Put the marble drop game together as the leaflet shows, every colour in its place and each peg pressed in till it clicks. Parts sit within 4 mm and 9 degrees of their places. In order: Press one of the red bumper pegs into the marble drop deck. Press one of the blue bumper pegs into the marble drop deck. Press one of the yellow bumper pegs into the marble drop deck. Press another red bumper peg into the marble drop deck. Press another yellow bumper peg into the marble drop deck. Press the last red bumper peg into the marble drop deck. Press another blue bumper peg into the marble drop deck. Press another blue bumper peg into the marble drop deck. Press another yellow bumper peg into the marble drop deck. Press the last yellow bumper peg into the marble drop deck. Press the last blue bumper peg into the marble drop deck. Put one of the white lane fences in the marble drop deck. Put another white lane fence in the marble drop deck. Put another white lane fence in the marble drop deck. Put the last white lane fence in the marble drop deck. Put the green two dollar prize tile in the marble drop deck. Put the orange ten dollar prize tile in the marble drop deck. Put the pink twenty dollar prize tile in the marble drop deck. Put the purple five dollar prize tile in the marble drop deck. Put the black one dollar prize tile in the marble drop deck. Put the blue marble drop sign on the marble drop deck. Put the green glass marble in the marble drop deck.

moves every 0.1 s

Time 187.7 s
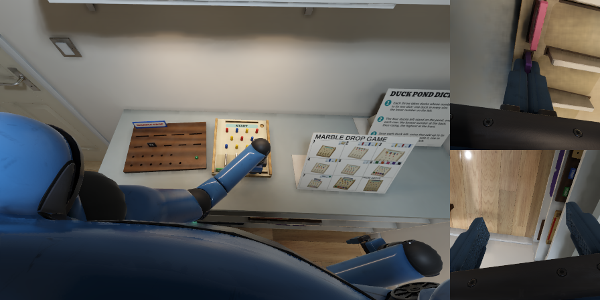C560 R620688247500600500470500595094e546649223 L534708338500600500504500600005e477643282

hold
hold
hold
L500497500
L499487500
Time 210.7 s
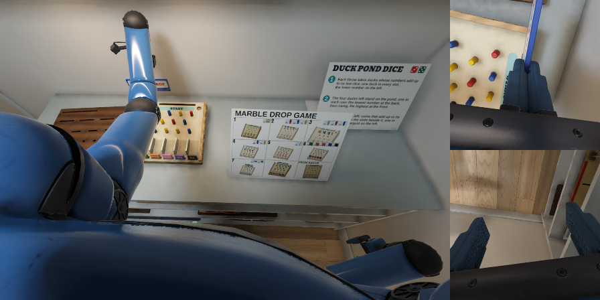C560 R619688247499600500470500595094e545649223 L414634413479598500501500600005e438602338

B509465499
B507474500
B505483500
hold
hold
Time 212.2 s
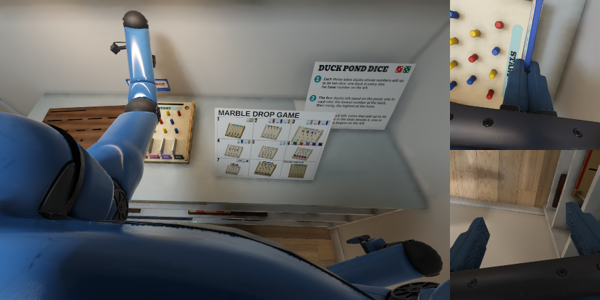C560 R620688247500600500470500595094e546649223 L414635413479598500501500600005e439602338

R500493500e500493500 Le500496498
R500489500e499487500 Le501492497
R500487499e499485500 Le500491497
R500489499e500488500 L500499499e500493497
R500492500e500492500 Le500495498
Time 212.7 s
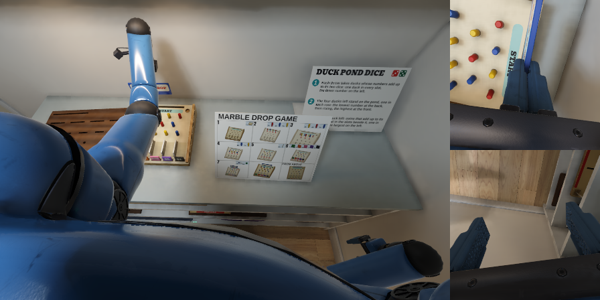C560 R620688246500600500470500595094e546649223 L414640413479598500501500600005e439604337

hold
L500500500
hold
hold
hold
L506508500
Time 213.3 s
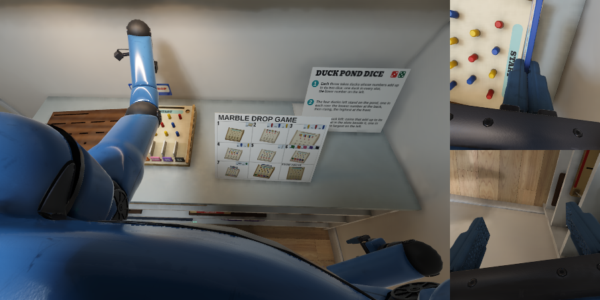C560 R620688247500600500470500595094e546650223 L414641413479598500501500600005e439604336

L514518502500501500500
L520529503500502500500
R500500500 L522533504500502500500
L516530503
L507521501
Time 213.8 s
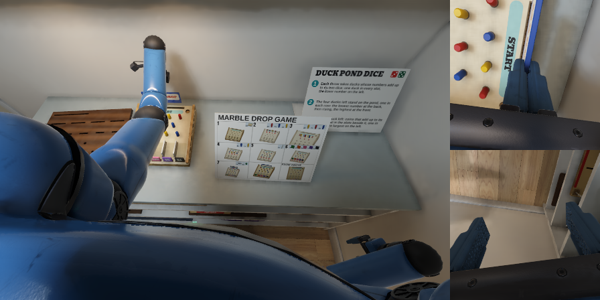C560 R619688246500600500470500595094e546649223 L423656414479598500503501600005e444608335

L501510500
L500502500
hold
hold
hold
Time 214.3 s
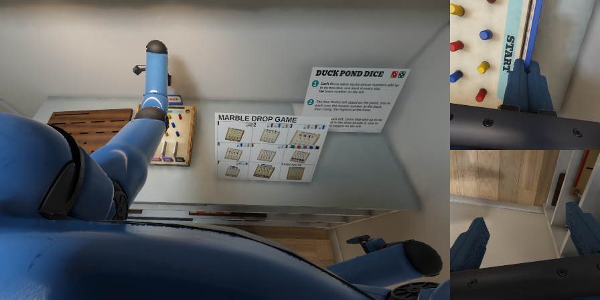C560 R620688247500600500470500595094e546649223 L424658414479598500503500600005e444608335

hold
L499505499
L499510498501499500500
L500510498
L500507500
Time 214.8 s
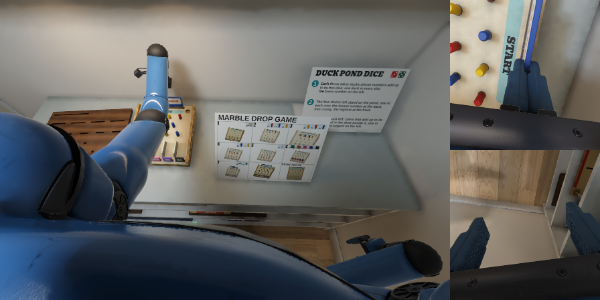C560 R620688247500600500470500595094e546649223 L424662414479598501502499600005e444610334

L500504500
hold
hold
hold
L500500500
L500503500
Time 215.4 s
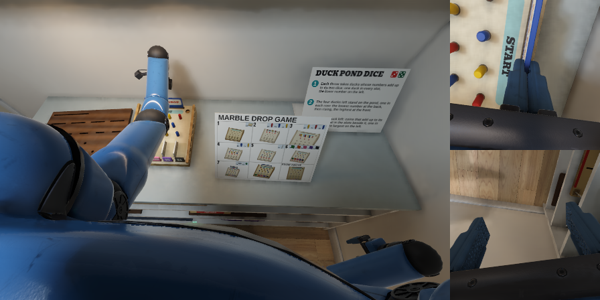C560 R620688247500600500470500595094e546649223 L424663414479598501502500600005e444610334

L501504500
L501504500
L500505500
L500505500500499500500
L500505500
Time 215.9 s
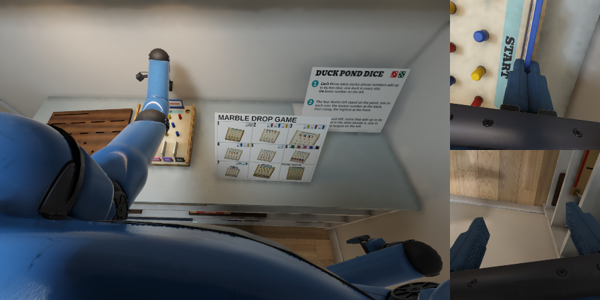C560 R620688247500600500470500595094e546649223 L424666414479598501502500600005e444610334

L500505500
L500504501500498500500
L500504501
L500503501
L500503500
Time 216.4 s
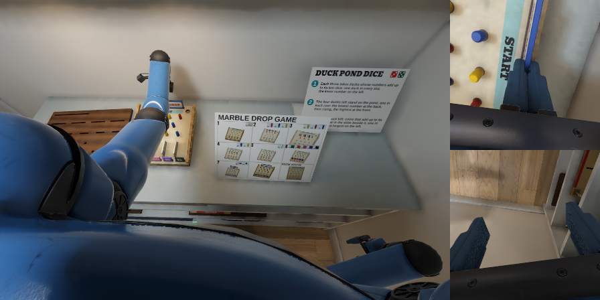C560 R619688247500600500470500595094e546650224 L424668415479598500502500600005e444608335

hold
hold
L500501501500499500500
hold
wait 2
L500501501500500500517
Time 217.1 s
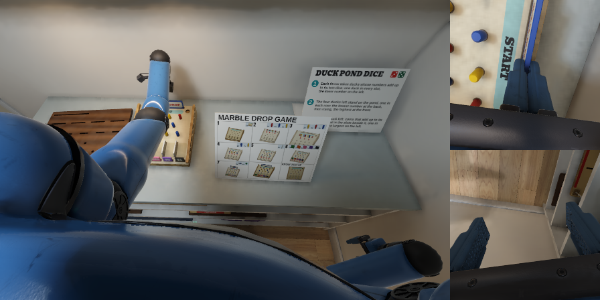C560 R619688247500600500470500595094e546650224 L424668414479598500502500600005e444608335

hold
hold
hold
hold
hold
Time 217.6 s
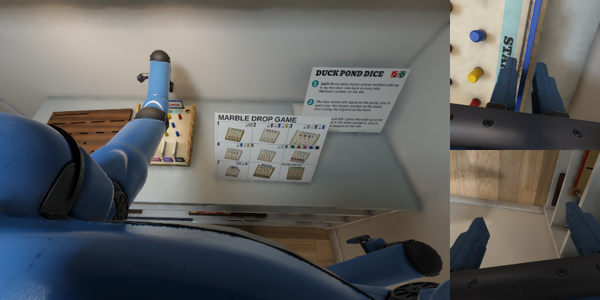C560 R620688246500600500470500595094e546649223 L424668414479598500502501600022e444608335

L500495499
L499486498500499500500
L494481494500500499514
L480483483500504498500
L468491473500507497500
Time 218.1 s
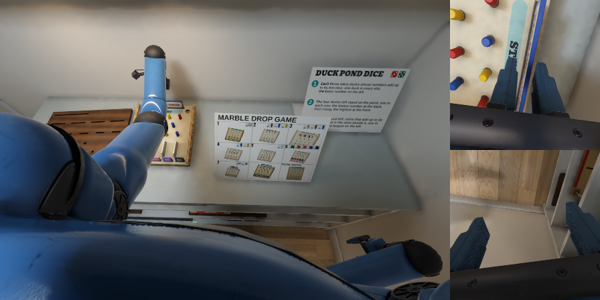C560 R619688246500600500470500595094e546649223 L420661411480598501504500600022e442612332

L462500468499508496500
L461507466499509496500
L462511466499508496500
L463513467499508496500
L463513468499508496500
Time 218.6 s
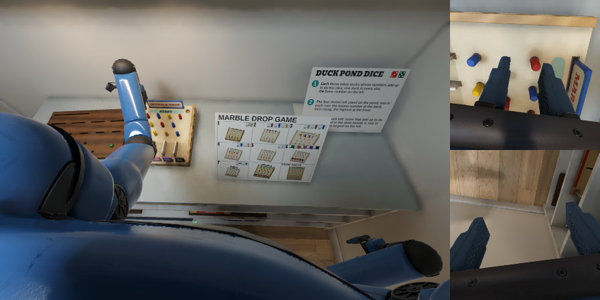C560 R620688247500600500470500595094e546649223 L399665393488599502520500598036e432625318

L463514468499507497500
L463514467499507497500
L462514467499508497500
L463514468499508497500
L464515468498507497500
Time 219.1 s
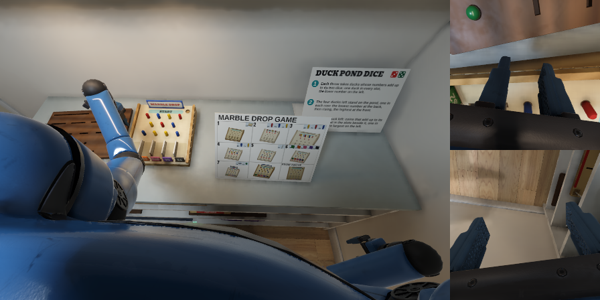C560 R620688247500600500470500595094e546649223 L379673375495600502534500594036e422630307

L465517469498507497500
L469517473499507497500
L478515480499505498500
L487510488499503499500
L495504495
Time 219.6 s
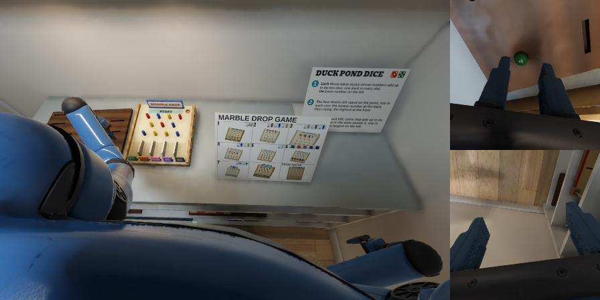C560 R620688247500600500470500595094e546650224 L365681363500600500544500590036e416630302

hold
hold
L500500500
hold
L499505500
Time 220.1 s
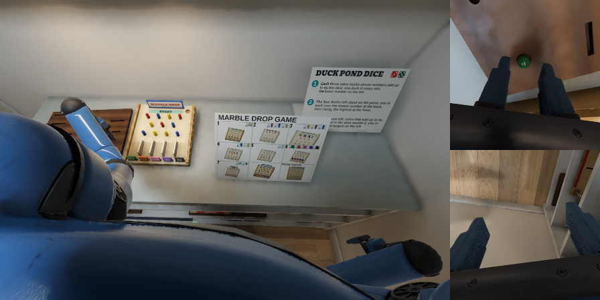C560 R620688247500600500470500595094e546649223 L364681362500600500544500590036e416630302

L499511500
L499512499
L499510499500501500500
L500507499
hold
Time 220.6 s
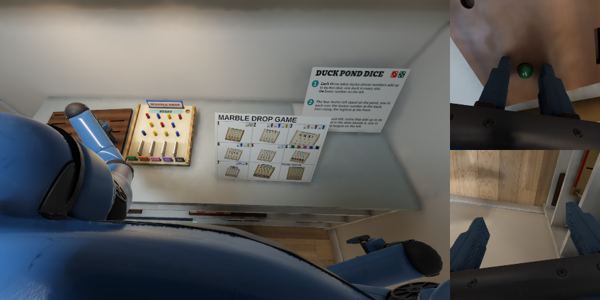C560 R620688247500600500470500595094e546649223 L364687362500600500545500589036e415630301

hold
L500499500501500500464
hold
hold
hold
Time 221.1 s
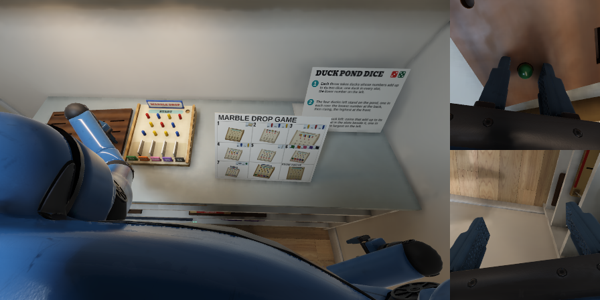C560 R620688247500600500470500595094e546649223 L364687362500600500545500589032e416631301

hold
hold
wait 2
L500499500
L501490501
L502478501
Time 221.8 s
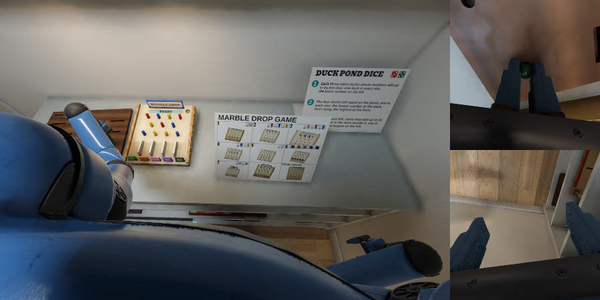C560 R620688247500600500470500595094e546649223 L364685362500600500545499589016e416631301

L514473507500498500500
L530474516500495499500
L541478521501494499500
L546483524502494499500
L547487524501494499500
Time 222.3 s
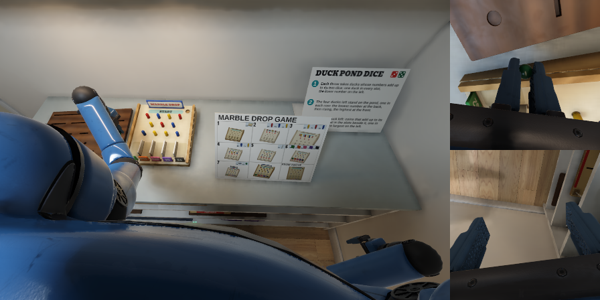C560 R619688247500600500470500595094e546649223 L380672371500600503537497593016e422632304

L547489524501493499500
L547490524502493499500
L548490524502493499500
L548490525502493499500
L547491525502493499500
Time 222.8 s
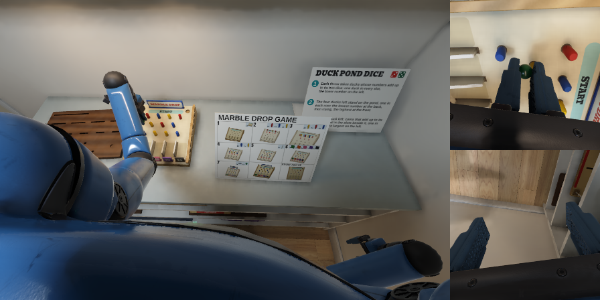C560 R620688247500600500470500595094e546649223 L407666384501600505525494597016e433632310

L547491525502493499500
L547490525502494499500
L547491524502495499500
L547491524502496499500
L547491525502495500500
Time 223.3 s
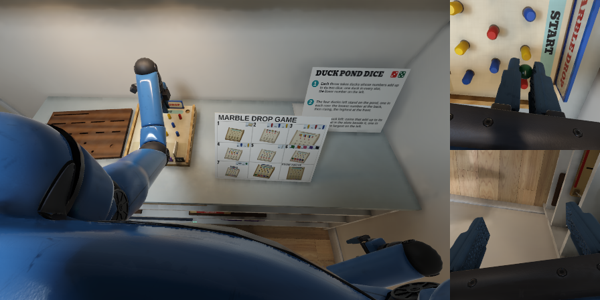C560 R620688247500600500470500595094e546649223 L433662398501600509514491599016e443628318

L547493524502494500500
L540503520502494499500
L530516516502494499500
L517521509
L506518504501499500500
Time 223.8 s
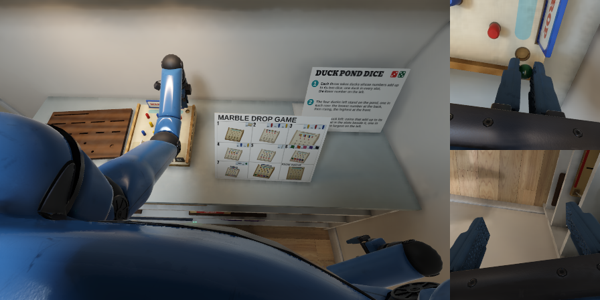C560 R619688247500600500470500595094e546649223 L452666408501599511504489599016e452623323

L500511500
hold
hold
hold
L500508500
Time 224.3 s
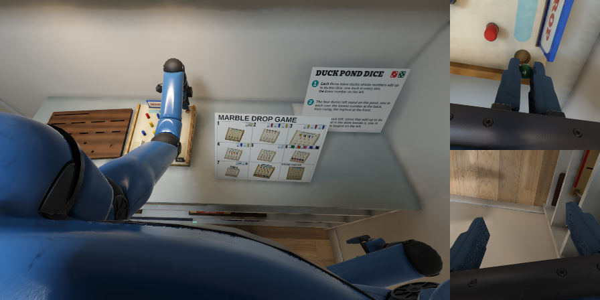C560 R619688247500600500470500595094e546649223 L452669408501599512504488599016e452624322

L500516501
L500516500500499500500
L500512500
L500510500
L500507500
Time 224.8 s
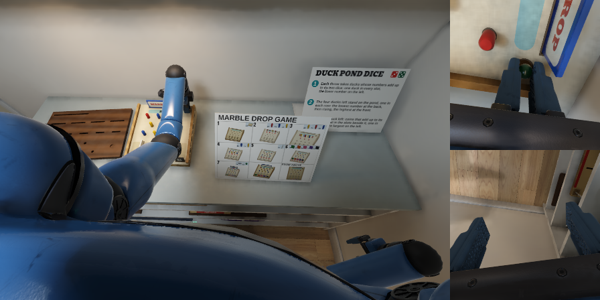C560 R620688247500600500470500595094e546649223 L452676408500599512503488599016e452625322

L500503499
hold
L500500500
hold
L500500500500500500512
hold
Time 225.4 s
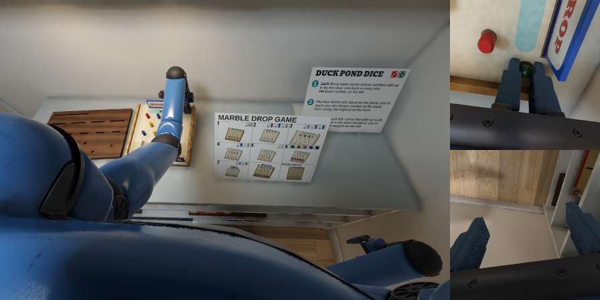C560 R620688247500600500470500595094e546649223 L452677408500599512503488599016e452625322

hold
hold
hold
hold
L500497500
L500488500
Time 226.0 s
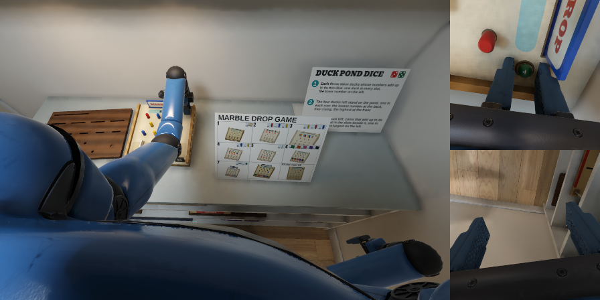C560 R620688247500600500470500595094e546649223 L452676408500599512503488599028e452625321

L500477500
L500466500
L500460500
L500465500
L500477500
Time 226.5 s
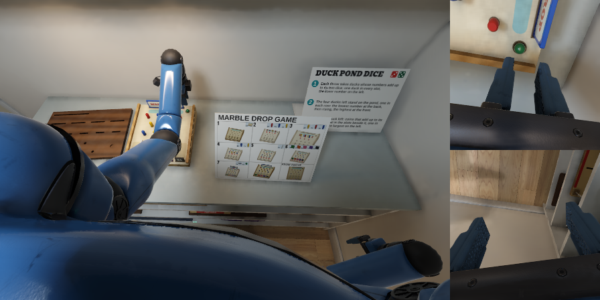C560 R619688247500600500470500595094e546650224 L452659408500599512503488599028e452622324

L499489500
hold
hold
hold
hold
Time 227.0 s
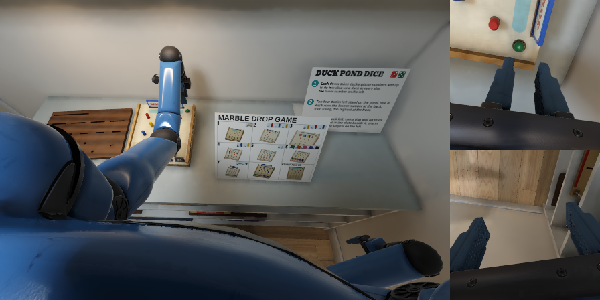C560 R620688247500600500470500595094e546649223 L452657408500599512503488599028e452622325

hold
hold
hold
hold
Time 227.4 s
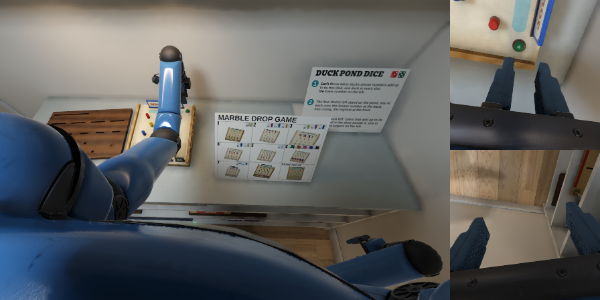C560 R620688247500600500470500595094e546649223 L452657408500599512503488599028e452622325

hold
hold
hold
hold
hold
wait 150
done
